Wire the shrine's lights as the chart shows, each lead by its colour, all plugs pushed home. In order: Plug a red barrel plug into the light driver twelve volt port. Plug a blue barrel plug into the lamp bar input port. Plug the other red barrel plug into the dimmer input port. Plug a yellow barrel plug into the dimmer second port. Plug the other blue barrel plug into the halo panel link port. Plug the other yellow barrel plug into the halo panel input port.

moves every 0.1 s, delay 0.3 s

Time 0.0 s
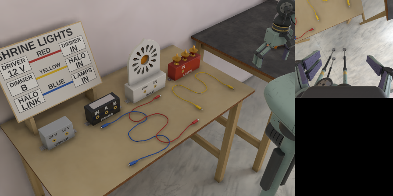C540 R625680523500600500594500534120e693662483

hold
B501502501
B502507505
B505514510
B507522516
B510529520
B511534524
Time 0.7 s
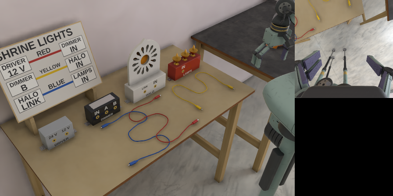C540 R623680523500600500594500534120e692662483

B512538526
B513541529
B514543530
B514543530
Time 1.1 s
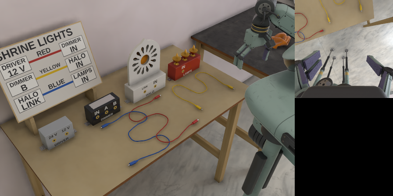C540 R602680521500600500592500540120e675662485

B513542529
B512540528
B511536525
B510530522
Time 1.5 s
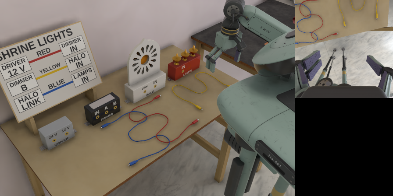C540 R573680517500600500588500547120e650662487

B508524517
B505517512
B503510507
hold
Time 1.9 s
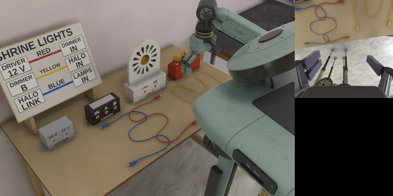C540 R549680511500600500584500553120e627662486

hold
hold
hold
hold
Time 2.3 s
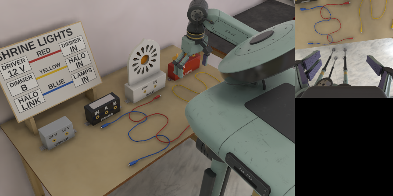C540 R544680509500600500584500555120e619662486

hold
hold
R501507500500505500460
R501517501501511500460
R502529502501519501460
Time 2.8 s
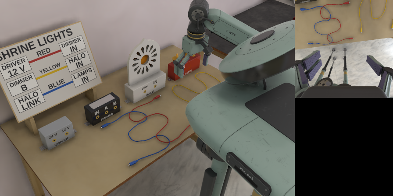C540 R544680509500600500584500555120e620662486

R502538502501526501460e515504485
R503549502502534501460e516502480
R503557503502539500460e516500479
R504563503503543500460e513506486
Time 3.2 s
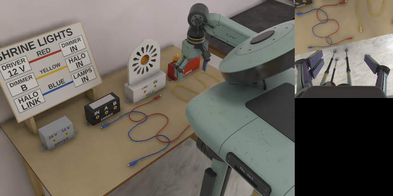C540 R544686510500600501590500543107e622664484

R504563503503544500460e510514497
R504561502503542500460e508520504
R503557503502539500466e505523509
R505550504502533500500e502518507
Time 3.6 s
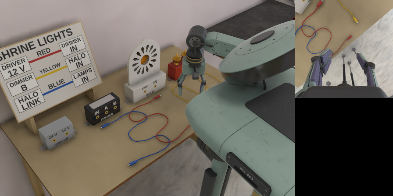C540 R546709511501600504600499491070e628664477

R507541506502526500500
R511534508502518500500
R512527510501512500500
R511518510
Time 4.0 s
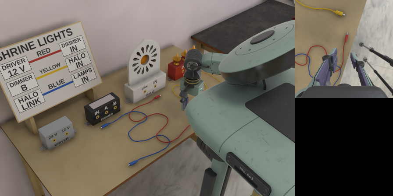C540 R547732512505600505580499440034e630672480

R509511508
R506505504
hold
R500500500500500499500
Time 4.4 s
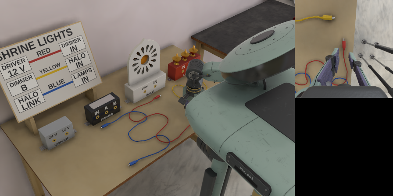C540 R552744516506600505567500425027e632676479

hold
R500500500
R500501500
R501507501
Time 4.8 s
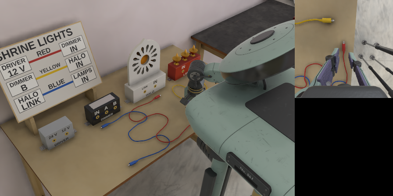C540 R553745517506600505567500425027e633677479

R501513501500499501500
R501516501
R501516501501499500500
R501515501
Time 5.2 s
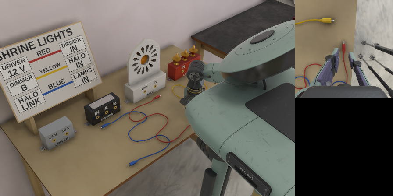C540 R553746517507600505567500425027e632677479

R501513501500499500500
R500511501
R500509501
R500505501
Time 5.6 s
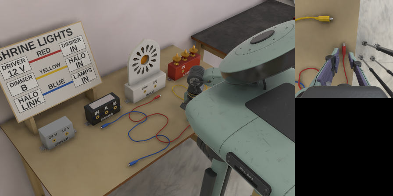C540 R554753517506600506568500426027e633680480

R500502500
hold
R500500500500500500472
hold
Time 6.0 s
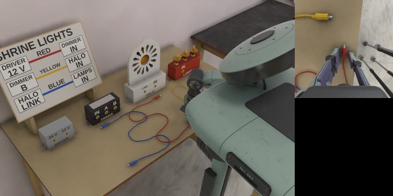C540 R554757518506600506568500427027e633682480

hold
hold
hold
hold
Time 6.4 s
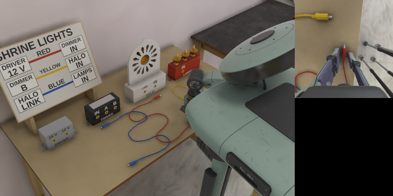C540 R554757518506600506568500427021e633682480

hold
hold
hold
hold
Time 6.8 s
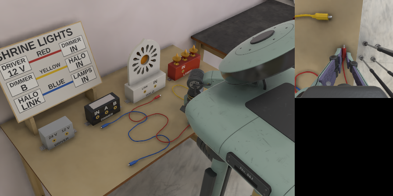C540 R554757518506600506568500427012e633682480

R500490500
R499479499
R493468497500498500500
R484465495500494500500
R467473489500488500500
R450485484500482500500
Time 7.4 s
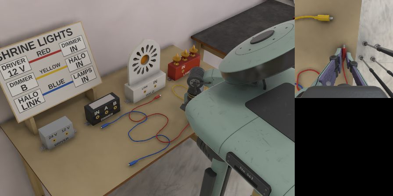C540 R554753518506600506568500427012e633680480

R440495480500479500500
R437499479500478500500
R437500478499477500500
R437500479499477501500
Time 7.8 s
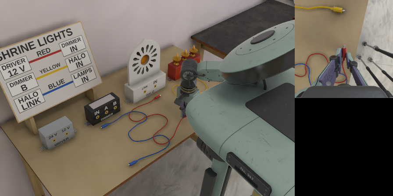C540 R542742514505600507578500438012e626674487

R437500479500477501500
R437500479500477501500
R438500479500478501500
R438499479500478501500
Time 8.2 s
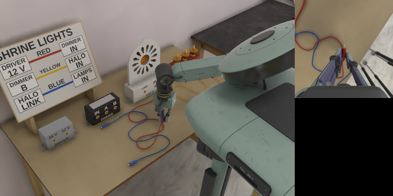C540 R516741505504600508594499466012e604672505

R437499479500477501500
R438500479500478501500
R436500479500477501500
R437500479500477501500
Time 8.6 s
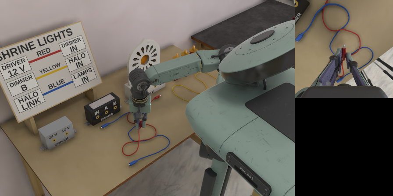C540 R490741496501600508600499497012e576672515

R437500479500477501500
R439500480500478501500
R440500481500479501500
R443501483500480501500
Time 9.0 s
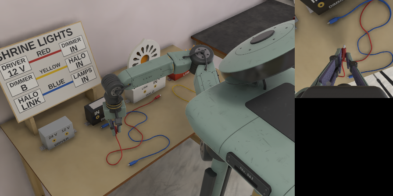C540 R464741488498600508596499529012e549674517

R451505489500483501500
R460508497500488502500
R469511505501492502500
R474513509501495501500
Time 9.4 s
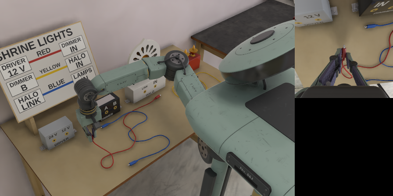C540 R440741480496600507583499556012e525678512

R482513511
R489510510500499501500
R495506507
hold
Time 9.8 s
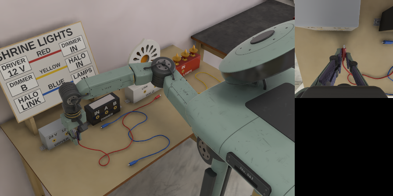C540 R426745480495600506574500567012e514683507

hold
hold
R497499502
R495499504
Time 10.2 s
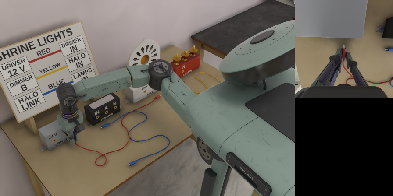C540 R423748482494600506574500568012e513685507

R494500505
R494501506
R494500506
R495500506500501500500
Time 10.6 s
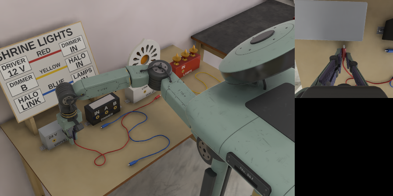C540 R422748483494600506574500568012e512685506

R495500505
R495500505
R495500507
R494500508
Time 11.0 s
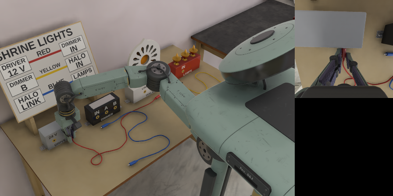C540 R419748486494600506574501567012e510685506

R494500509
R493500509
R497500505
R500500502
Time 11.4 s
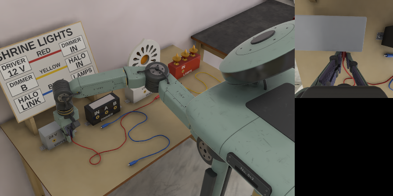C540 R418748487495600505574500567012e509686505

R500500501
hold
hold
R500500502501500500516
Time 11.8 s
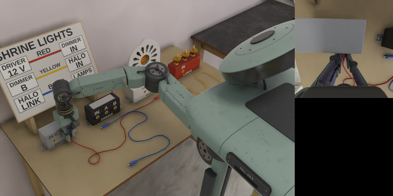C540 R418748487494600506574500567012e509686505

hold
hold
hold
hold
hold
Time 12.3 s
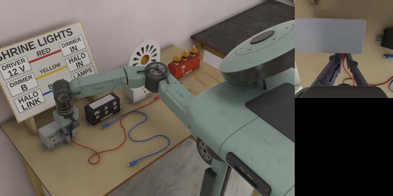C540 R418748488494600506574500567016e509686505

hold
hold
R502491497
R505481494500501500500
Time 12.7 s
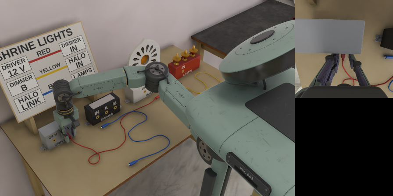C540 R418748488494600507574500567028e509686505

R511476491500508500500
R517477488500517500500
R525486486499531500500
R530495484499541500500
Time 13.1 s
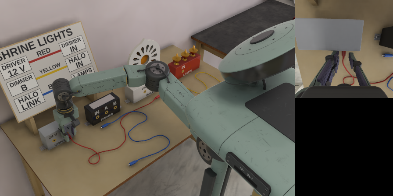C540 R419745487494600507574500567028e510684505

R532500485500547499500
R531501486500548499500
R527501489499548499500
R525501493499549499500e511499505
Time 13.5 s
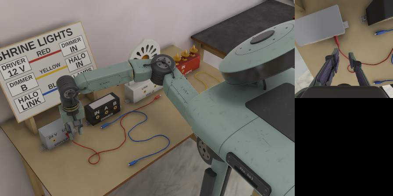C540 R428738481496600508594501533028e515677507

R522500496499549499500e509503506
R519501499500549499500
R516500501500548500500
R515501503500548500500e512500505
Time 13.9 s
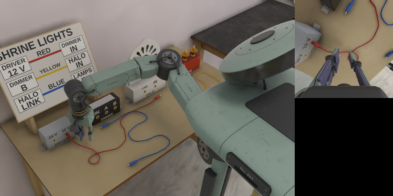C540 R439739477502600508595500467028e520673508

R514501505499547499500e512508508
R512501506499546499500e511504506
R509500506500540499500e510497503
R507500505500531500500
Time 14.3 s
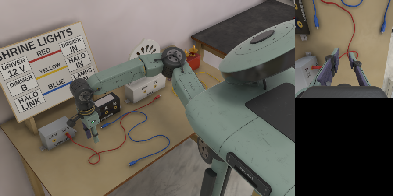C540 R447739477507600505552500415028e525672510

R506500505500528500500e509500503
R506500505500529500500e508508506
R506501507500535500500e510507506
R507501510500542499500e514499504
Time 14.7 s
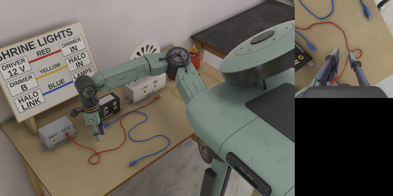C540 R451739479509600499498499400028e530673512

R507501513500548499500
R505500514500548500500e516499504
R504500516500548500500e516507507
R503501517500548500500
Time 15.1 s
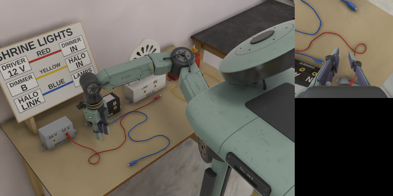C540 R453739482507600495451500413028e534674514

R500501520500549499500
R498500523500548499500e511493500
R494500527500549500500e508505503
R491501531500548500500e505507503
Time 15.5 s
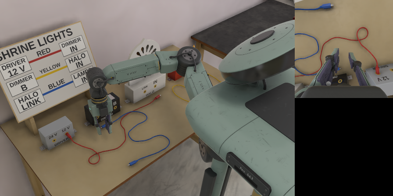C540 R455740488503600491407499463028e541674516

R490502534500547500500e502502501
R491503535501545500500
R498508533501537500500
R505512529500526500500
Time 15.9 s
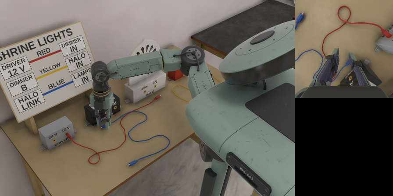C540 R453740499497600491405500530028e544675516

R510513521500514500500
R510510513
R506505505501501500500
hold
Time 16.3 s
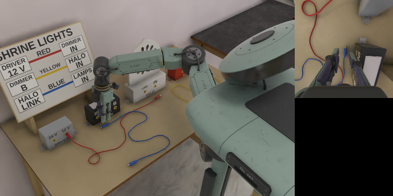C540 R452743512494600493433501574028e546674516

R500500500
hold
R500501500
R499507499
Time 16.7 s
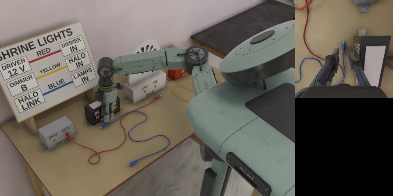C540 R455745516493600494437500578028e548675517

R499513498
R498517497
R498517498500499500500
R498515498
R499513498
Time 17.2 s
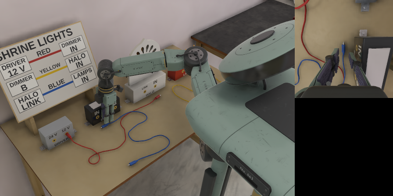C540 R454749515493600494437500577028e548676517

R500511499
R500509499
hold
hold
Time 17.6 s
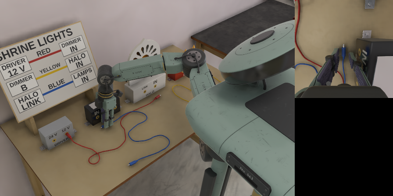C540 R454755514493600494436500577028e547679518

R500500500
R500500500500500500472
hold
hold
hold
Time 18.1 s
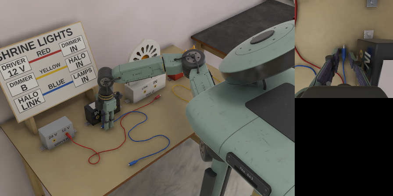C540 R454756514493600494436500577028e547680518

hold
hold
hold
hold
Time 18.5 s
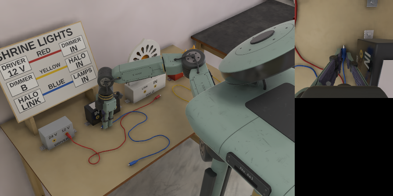C540 R454756514493600494436500577012e547680518

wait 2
R500491500
R501480501
R506468503500502500500
R515465505500505500500
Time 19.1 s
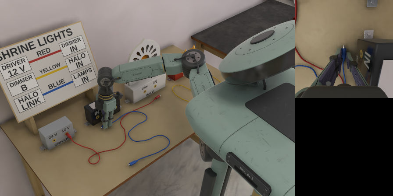C540 R454756514493600494436500577012e547680518

R532473509499510500500
R548485514499515500500
R559495518499518500500e558491495
R561499518500518499500e561505496
